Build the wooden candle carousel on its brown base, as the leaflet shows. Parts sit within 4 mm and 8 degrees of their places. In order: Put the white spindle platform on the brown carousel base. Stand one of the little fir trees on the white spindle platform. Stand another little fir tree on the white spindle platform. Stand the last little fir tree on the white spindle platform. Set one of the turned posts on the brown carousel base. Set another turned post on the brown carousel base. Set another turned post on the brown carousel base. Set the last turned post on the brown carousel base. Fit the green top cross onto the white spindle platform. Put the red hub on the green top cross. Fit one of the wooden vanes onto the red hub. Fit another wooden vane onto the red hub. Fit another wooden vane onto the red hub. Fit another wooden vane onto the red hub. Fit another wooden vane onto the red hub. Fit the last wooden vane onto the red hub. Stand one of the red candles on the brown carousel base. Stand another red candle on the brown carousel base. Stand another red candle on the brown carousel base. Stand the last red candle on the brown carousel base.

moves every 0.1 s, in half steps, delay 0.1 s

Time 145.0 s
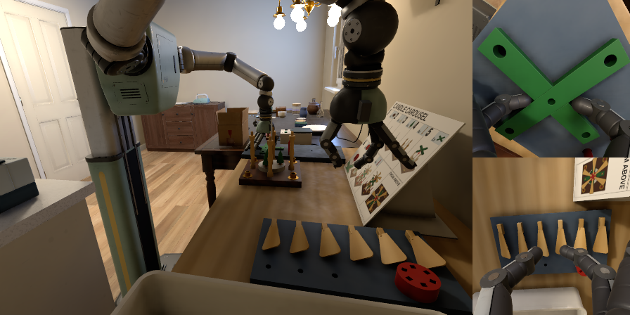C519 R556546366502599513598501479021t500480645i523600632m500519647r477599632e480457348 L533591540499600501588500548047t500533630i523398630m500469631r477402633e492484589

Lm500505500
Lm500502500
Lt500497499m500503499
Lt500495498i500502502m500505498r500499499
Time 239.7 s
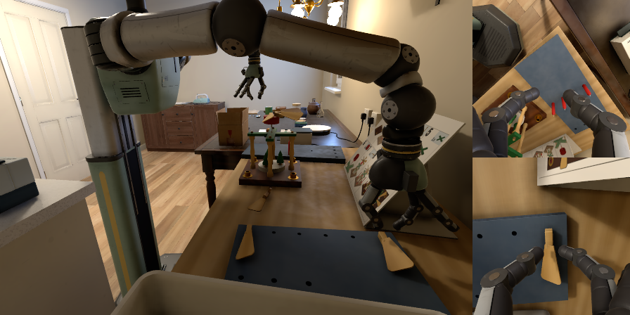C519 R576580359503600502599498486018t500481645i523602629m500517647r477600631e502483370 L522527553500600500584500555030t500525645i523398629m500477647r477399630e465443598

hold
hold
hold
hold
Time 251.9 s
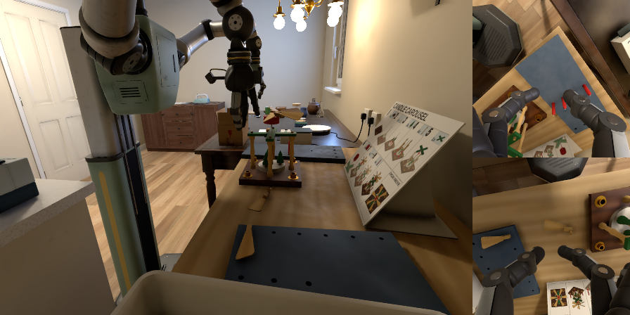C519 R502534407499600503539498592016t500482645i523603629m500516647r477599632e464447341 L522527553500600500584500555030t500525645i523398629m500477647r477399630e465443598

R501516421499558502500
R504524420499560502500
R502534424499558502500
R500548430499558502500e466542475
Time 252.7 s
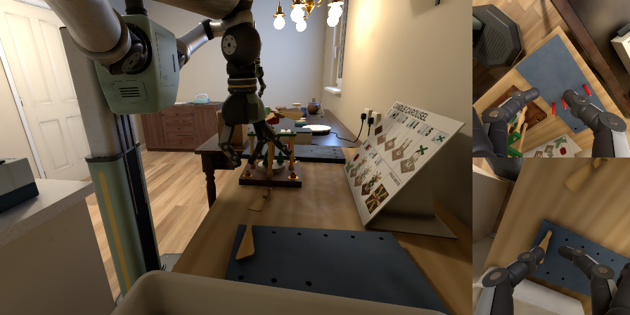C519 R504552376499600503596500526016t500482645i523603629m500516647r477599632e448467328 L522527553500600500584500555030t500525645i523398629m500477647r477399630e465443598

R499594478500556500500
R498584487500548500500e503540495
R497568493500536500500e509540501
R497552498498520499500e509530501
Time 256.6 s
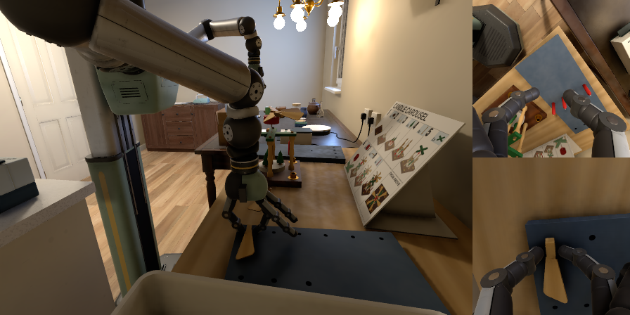C519 R504586369502600502599498487015t500482645i523603629m500515647r477599633e450480327 L522527553500600500584500555030t500525645i523398629m500477647r477399630e465443598

Rt500505500m500495500
Rt500505500m500495500
Rm500495500
Rt500502499i500499501m500496498
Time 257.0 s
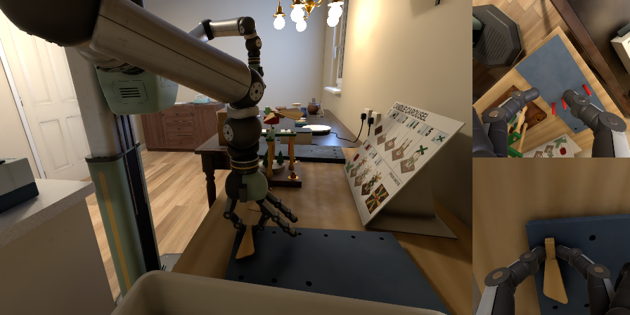C519 R505586369502600502599498487009t500485645i523603629m500512647r477598633e450480328 L522527553500600500584500555030t500525645i523398629m500477647r477399630e465443598

R498502499t500504498i500495504m500491496r500501499
Ri500494505r500498502
Rt500506498i500494505m500491496r500496503
Ri500494505r500496503
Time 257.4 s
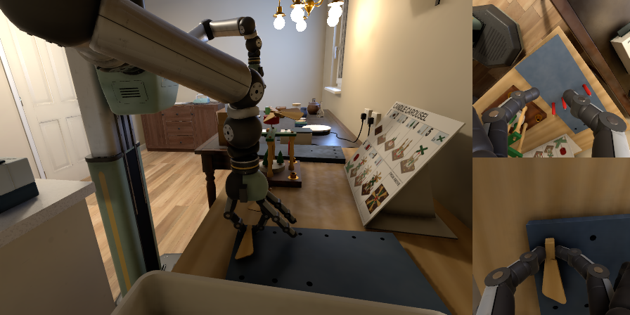C519 R505586369503600502599498487008t500485645i523598633m500511647r477596635e450480327 L522527553500600500584500555030t500525645i523398629m500477647r477399630e465443598

R497500501i500494505r500496503
R497490501i500493505r500495503
R497478501i500493504
R497468501
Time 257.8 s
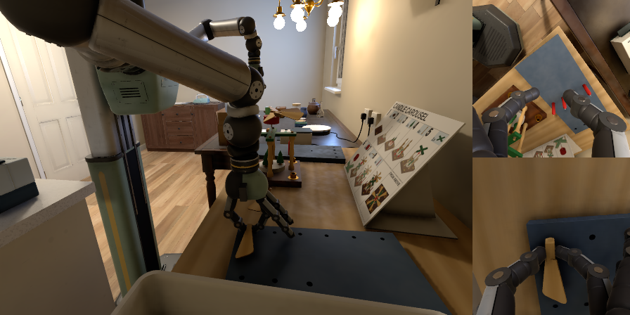C519 R505584369503600502599497487007t500486645i523590639m500511647r477590639e449480327 L522527553500600500584500555030t500525645i523398629m500477647r477399630e465443598

R497462501500498500500i500495503r500496502
R498452503500490500500i500494503r500495503
R500438504500476500500
R499420509500454500500r500495502
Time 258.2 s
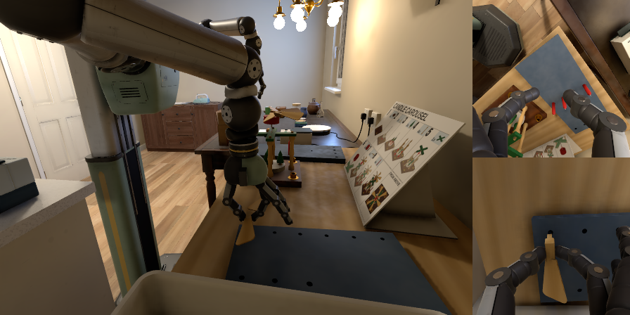C519 R505574369503600502600497496007t500486645i523583642m500511647r477585642e446478326 L522527553500600500584500555030t500525645i523398629m500477647r477399630e465443598

R501404514500434500500
R503408523498428499500
R504416533498428499500e524456510
R507422542498426499500e535436519
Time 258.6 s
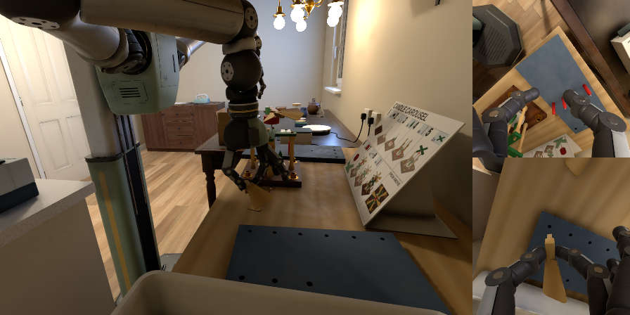C519 R505554374502600503589497546007t500486645i523582643m500511647r477582643e447472327 L522526553500600500584500555030t500525645i523398629m500477647r477399630e465442598

R509428550498426499500e539430524
R509436559500424500500e543436529
R510444565500424500500e546432535
R512454568499422497500e549438539
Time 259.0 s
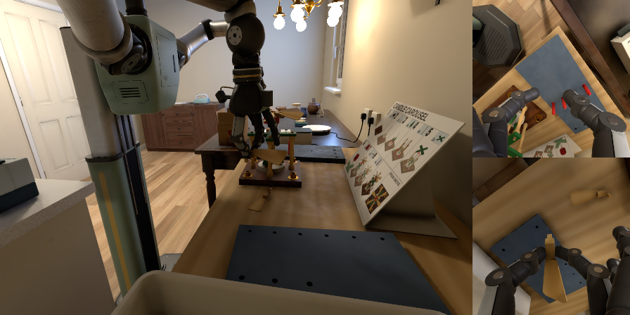C519 R508540386501600502549498587007t500486645i523582643m500511647r477582643e456458333 L522527553500600500584500555030t500525645i523398629m500477647r477399630e465443598

R513462571499424497500e549446542
R513470576501422498500e552452546
R513476576501422498500
R513478576501422498500
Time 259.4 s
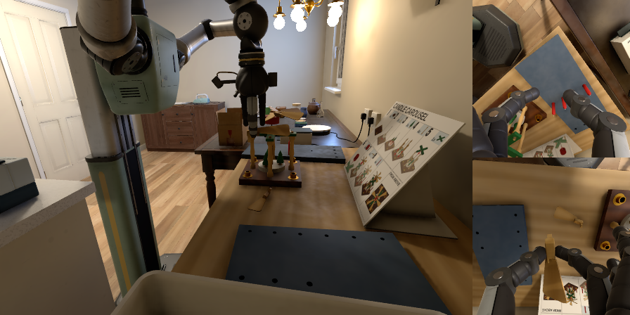C519 R511534402501600502492498600007t500486645i523582643m500511647r477582643e467447343 L522527553500600500584500555030t500525645i523398629m500477647r477399630e465443598

R512480573501426498500
R514482574502424497500e544466555
R513482576501422498500e543464561
R513480576501424498500e541470563
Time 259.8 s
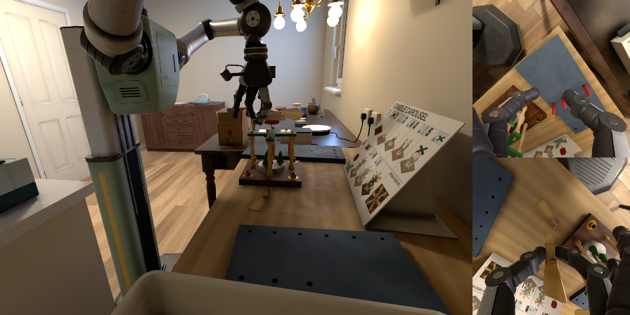C519 R514530419500600502439498579007t500486645i523582643m500511647r477582643e477439355 L522527553500600500584500555030t500525645i523398629m500477647r477399630e465443598

R513480578503424499500e539472563
R514482577503424499500e537474567
R514482577504422498500e533476569
R514480581504422498500
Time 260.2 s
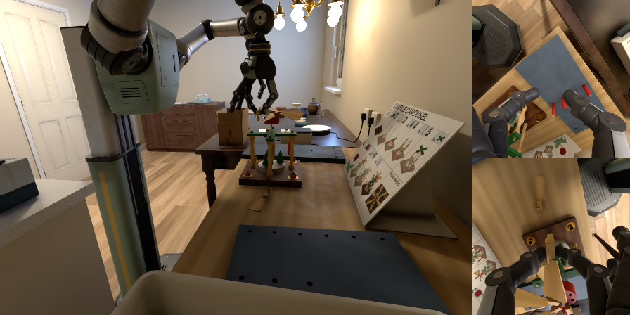C519 R517526436498600503405497532007t500486645i523582643m500511647r477582643e485433370 L522527553500600500584500555030t500525645i523398629m500477647r477399630e465443598

R514480581501422498500
R515482584501424498500
R515484587503424499500
R516488589503422499500
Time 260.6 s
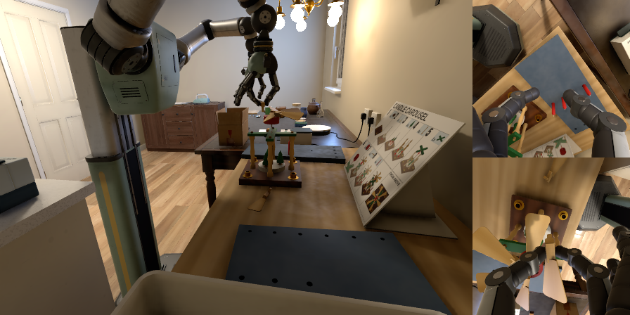C519 R521523455496600502404497474007t500486645i523582643m500511647r477582643e490428388 L522527553500600500584500555030t500525645i523398629m500477647r477399630e465443598

R517492592503424499500
R514506581501434498500
R512520566501446498500
R506528536503468499500
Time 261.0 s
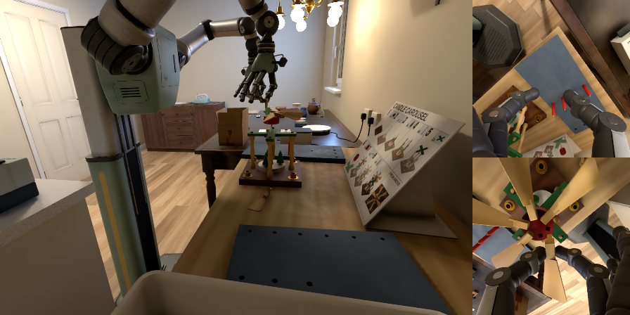C519 R524525474495600500429496430007t500486645i523582643m500511647r477582643e494428408 L522527554500600500584500555030t500525645i523398629m500477647r477399630e465443598

R501530510
R499522497
hold
hold
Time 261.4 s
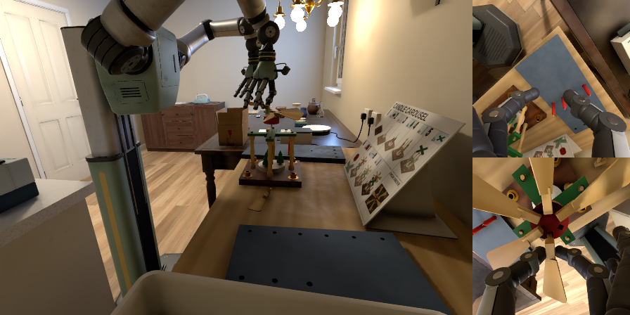C519 R525529475495600501432497427007t500486645i523582643m500511647r477582643e496430409 L522527553500600500584500555030t500525645i523398629m500477647r477399630e465443597

hold
hold
hold
R499498495
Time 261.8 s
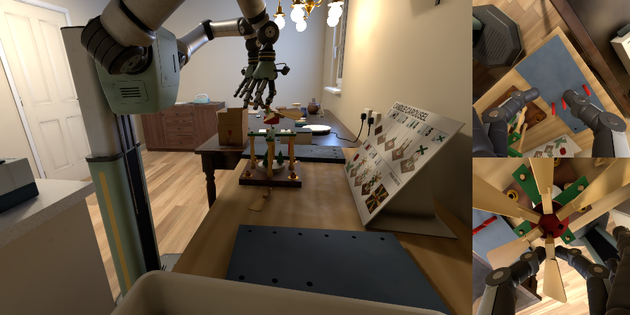C519 R525529476495600501432497427007t500486645i523582643m500511647r477582643e496430409 L522527553500600500584500555030t500525645i523398629m500477647r477399630e465443598

R497500493
R497500493
R498498496
hold
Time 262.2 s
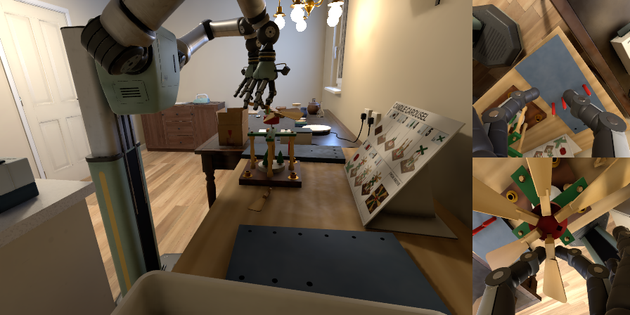C519 R525529475495600501432497427007t500486645i523582643m500511647r477582643e496430409 L522527553500600500584500555030t500525645i523398629m500477647r477399630e465443598

hold
R496502500499498497500
R496506500499494497500
R497506501
R498504499
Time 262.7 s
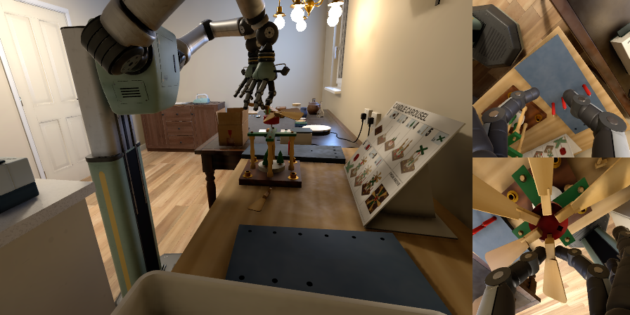C519 R525530475496600500433497425007t500486645i523582643m500511647r477582643e496430409 L522527553500600500584500555030t500525645i523398629m500477647r477399630e465443598

R497506498
R497508498
hold
hold
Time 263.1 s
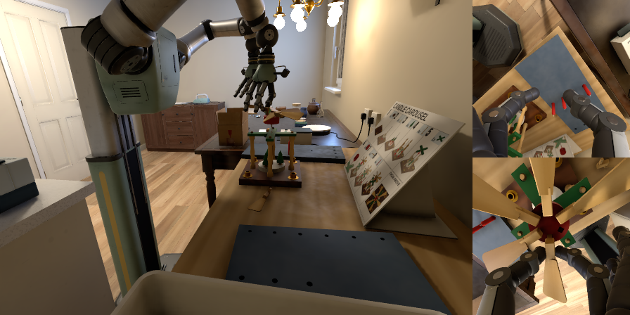C519 R525532475496600500434497425007t500486645i523582643m500511647r477582643e496431409 L522527553500600500584500555030t500525645i523398629m500477647r477399630e465443598

hold
hold
R498498496
hold
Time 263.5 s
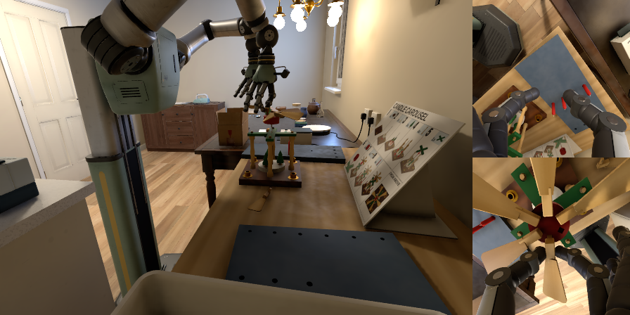C519 R525532476496600500434497425007t500486645i523582643m500511647r477582643e496431409 L522527553500600500584500555030t500525645i523398629m500477647r477399630e465443598

R498500496
R497510498
R497518498
R497514498
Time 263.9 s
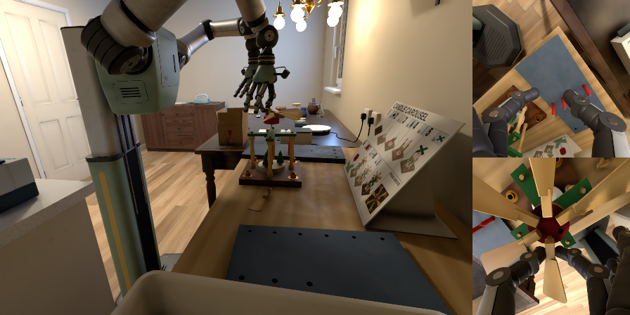C519 R525533475496600500434497425007t500486645i523582643m500511647r477582643e497431409 L522527553500600500584500555030t500525645i523398629m500477647r477399630e465443598

hold
hold
hold
Rt500503499m500496499
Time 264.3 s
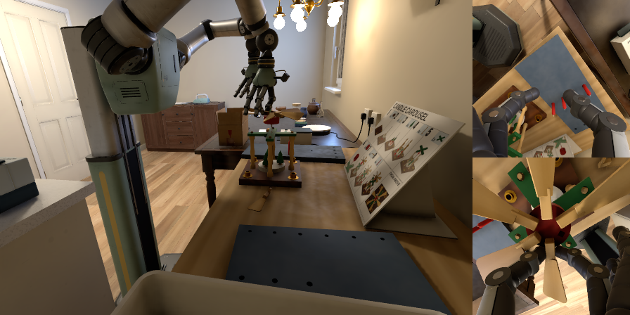C519 R524535475496600500434497425007t500486645i523582643m500511647r477582643e497433409 L522527553500600500584500555030t500525645i523398629m500477647r477399630e465443598

R499500497t500501500m500499500
Rt500499500m500501500
Rt500499500
Rt500498500m500501500
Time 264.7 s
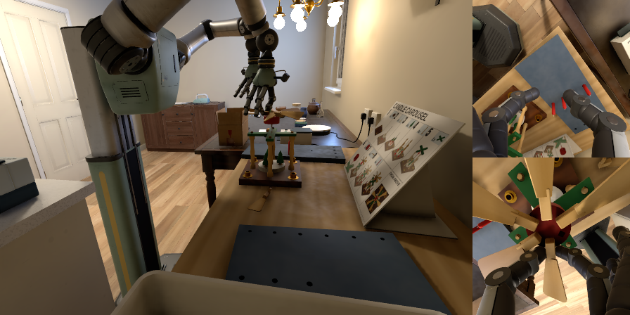C519 R525535475496600500434497425010t500485645i523582643m500512647r477582643e497433409 L522527553500600500584500555030t500525645i523398629m500477647r477399630e465443598

R497498498m500501500
R497494498t500496500m500503500
R497486498t500497499m500504499
R497468498t500498500i500507496r500507496
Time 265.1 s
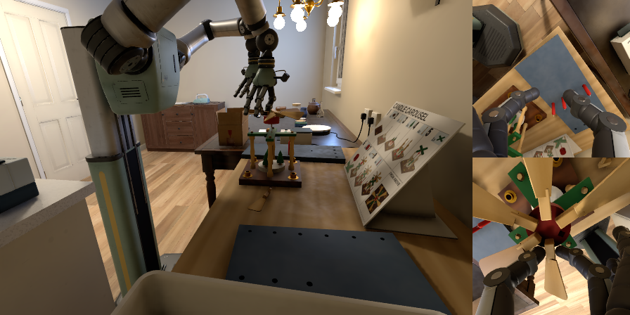C519 R524534475496600500434497425014t500482645i523582643m500514647r477582643e497432409 L522527553500600500584500555030t500525645i523398629m500477647r477399630e465443598

R496452495t500501500i500512493m500502500r500511494
R495454481500504500500t500501500i500513492r500516490
R494464459499510502500i500511493r500513492
R492478432501520503500i500509493r500509494
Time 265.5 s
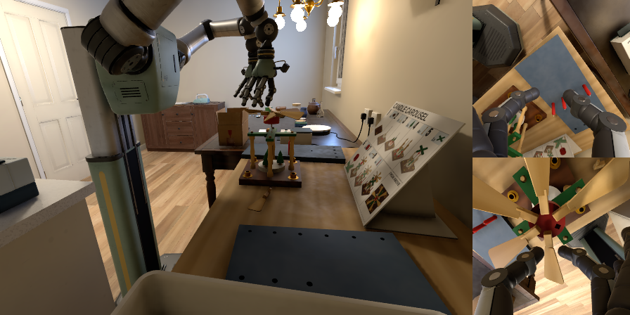C519 R524525473496600500432497427017t500482645i523593636m500517647r477594636e493428405 L522527553500600500584500555030t500525645i523398629m500477647r477399630e465443598

R491490408501530503500i500507494r500506496
R489496399501536503500e480502413
R489498407501536503500r500502498e478504421
R489502414501534503500i500502499e480510425
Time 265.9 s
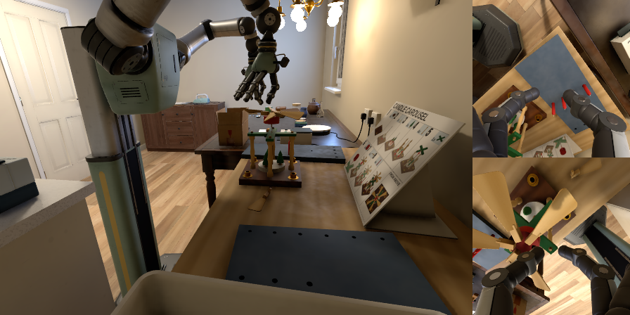C519 R523523456495600502419497441017t500482645i523601630m500517647r477601631e490428390 L522527553500600500584500555030t500525645i523398629m500477647r477399630e465443598

R489510418500534504500e481516428
R489522421500536504500e483524431
R493532428501536503500e486530435
R495546436501536503500e492536444
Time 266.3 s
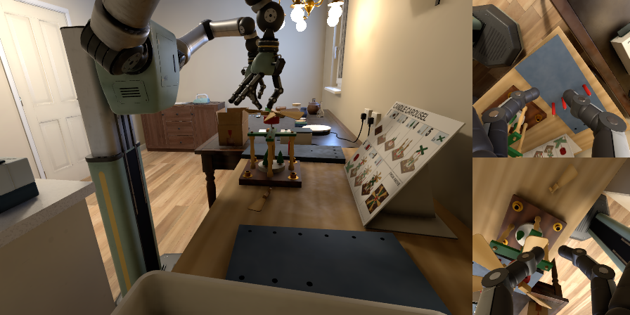C519 R521526436493600504405495468017t500482645i523603629m500517647r477602629e485433370 L522527553500600500584500555030t500525645i523398629m500477647r477399630e465443598

R494558445502536504500e497542451
R494566456501536503500
R495572466502536501500
R496576476502536501500
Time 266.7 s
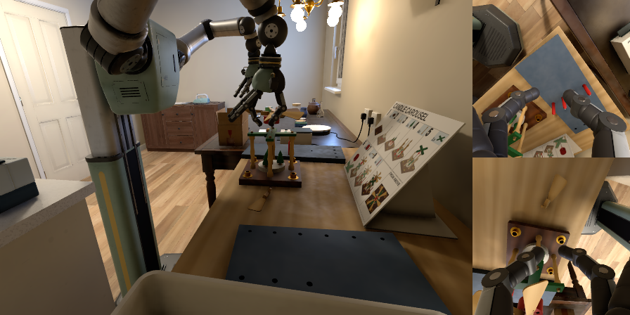C519 R520540425493599508400493495017t500482645i523603629m500517647r477602629e485443360 L522527553500600500584500555030t500525645i523398629m500477647r477399630e465443598

R496578484502536501500
R498582492502536501500e518548490
R499586495502536501500e519562488
R498592496502536501500e520578486
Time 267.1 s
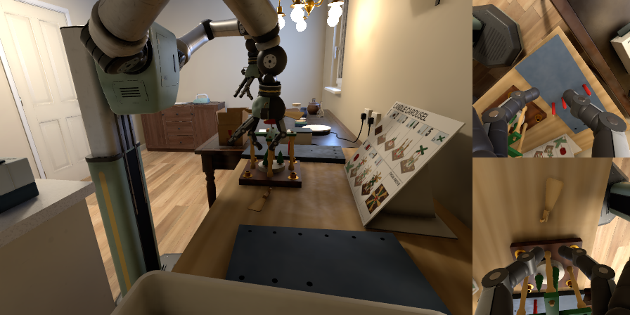C519 R520558423494599511403492522017t500482645i523603629m500517647r477602629e488455356 L522527553500600500584500555030t500525645i523398629m500477647r477399630e465443598

R498592496503534499500
R499582497503530499500
R497568498503522499500
R497552498
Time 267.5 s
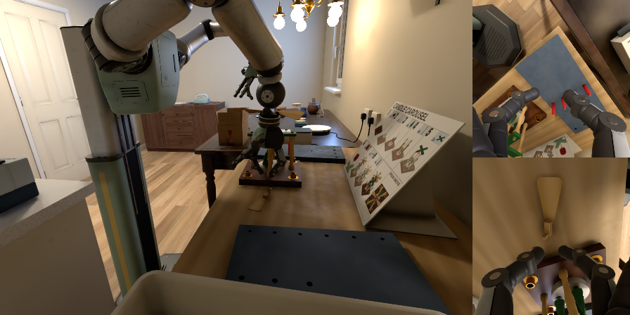C519 R520577422497599514411491545017t500482645i523603629m500517647r477602629e491469355 L522527553500600500584500555030t500525645i523398629m500477647r477399630e465443598

R498534499
R500516500500500500500
hold
hold
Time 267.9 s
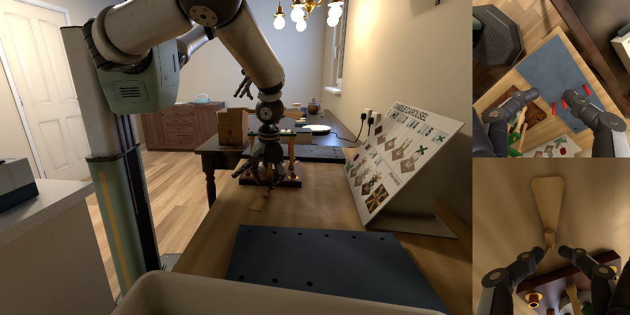C519 R520583422497599515412490547017t500482645i523603629m500517647r477602629e492472355 L522527553500600500584500555030t500525645i523398629m500477647r477399630e465443598

hold
hold
hold
R497498501
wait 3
R498514503501502498500t500496500m500503500
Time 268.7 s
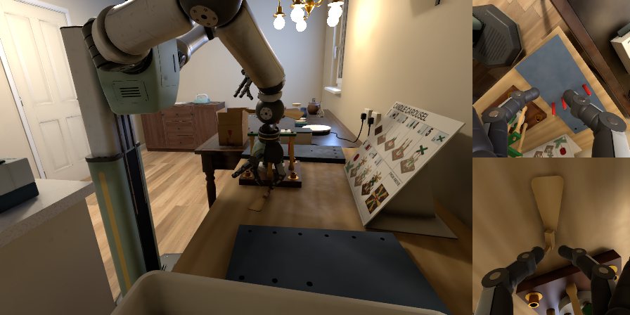C519 R520583423497599515412490547017t500482645i523603629m500517647r477602629e492472355 L522527553500600500584500555030t500525645i523398629m500477647r477399630e465443598

R499528506t500495500m500505500
R498534503
R499530502e505532503
R497526501e501534498
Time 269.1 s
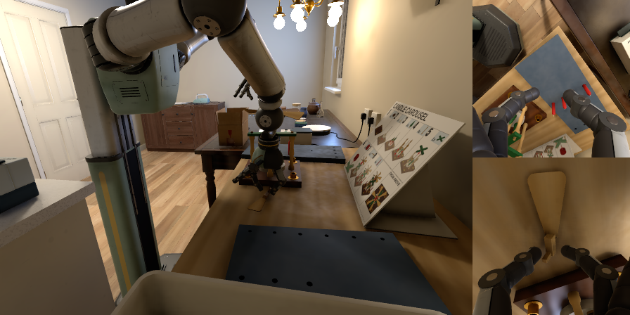C519 R520589424498599515413491548025t500478645i523603629m500521647r477602629e493475356 L522527553500600500584500555030t500525645i523398629m500477647r477399630e465443598

R498518499e502522501
R497508498e502508501
R496506500500502500500e502506504
Rt500498501e502506504
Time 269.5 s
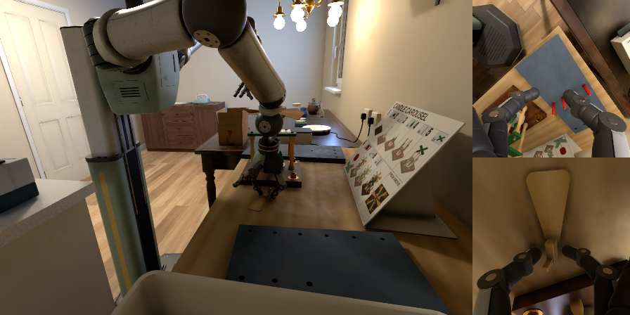C519 R520592424499599515413491548025t500478644i523603629m500522647r477602629e493479356 L522527553500600500584500555030t500525645i523398629m500477647r477399630e465443598

R496504500
Rt500499501m500498500
R494508499t500503501m500495500
R491510499m500495500
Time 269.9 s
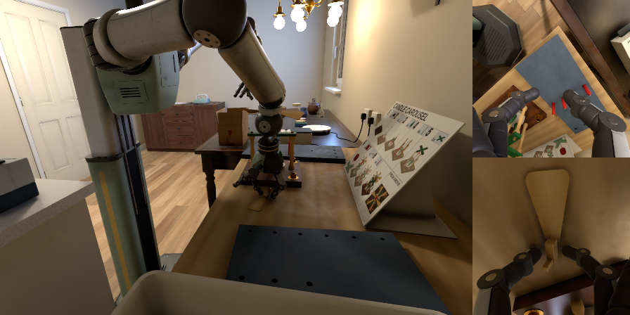C519 R520592424499599515413492549024t500478644i523603629m500521647r477602629e493479356 L522527553500600500584500555030t500525645i523398629m500477647r477399630e465443598

Rt500503501m500495500
Rt500504501m500495500
Rm500495500
Rt500504500m500495500
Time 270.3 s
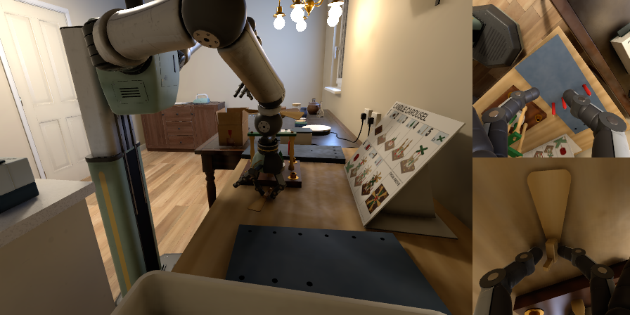C519 R521592424500599515413492549017t500480645i523603629m500515647r477602629e493479356 L522527553500600500584500555030t500525645i523398629m500477647r477399630e465443598

Rt500505500m500494500
Rt500505500m500494500
Rt500505500m500494500
Rt500502499m500496498
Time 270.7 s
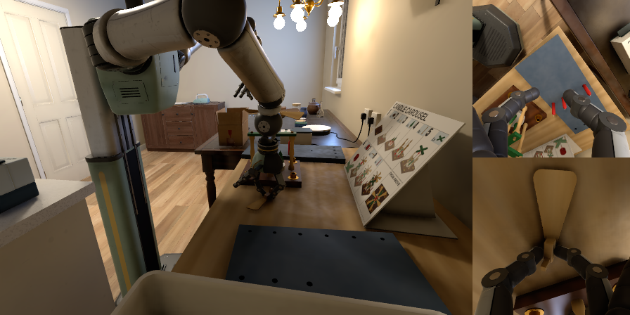C519 R521592424500599515413493549010t500481645i523603629m500510648r477602629e493479356 L522527553500600500584500555030t500525645i523398629m500477647r477399630e465443598

Rt500505498i500497503m500492496r500495504
Ri500494505r500494505
Rt500507498i500493506m500493497r500494505
Ri500494505r500494505
